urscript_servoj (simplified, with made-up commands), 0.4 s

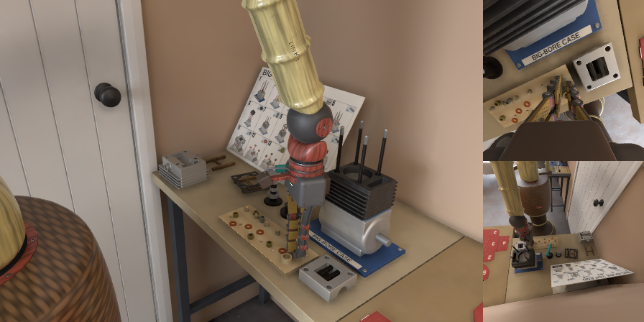R joints 21 30 38 87 0 25 19, 549 -196 39, 0 0 -100, -64 -77 0, 10. Torso joints 265. Base. Camera -58 -507 562, 71 54 -44, 61 -79 0
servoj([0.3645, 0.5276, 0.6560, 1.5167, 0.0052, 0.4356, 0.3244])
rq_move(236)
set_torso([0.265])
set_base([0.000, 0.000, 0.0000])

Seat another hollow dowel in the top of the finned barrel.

servoj([0.3663, 0.3760, 0.6042, 1.5923, 0.0080, 0.5594, 0.1379])
rq_move(254)
